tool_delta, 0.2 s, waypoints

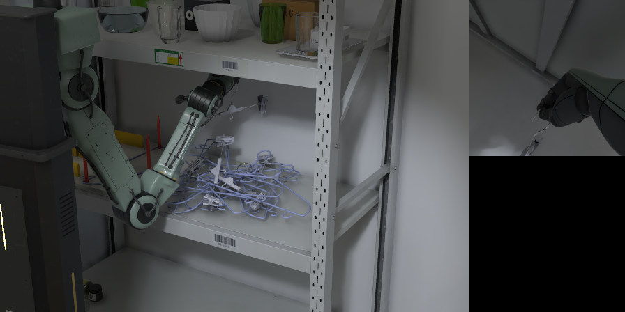R -12 569 2215, 33 49 81, 18 -87 46, 0, tips 20 50 148, 31 59 150, 9 58 150, -14 52 67. Base. Camera 901, 0 35 94, 100 1 0

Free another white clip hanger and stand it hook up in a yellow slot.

R548497502500504497500t501515495i497491497m499494497r500500500 B500500500
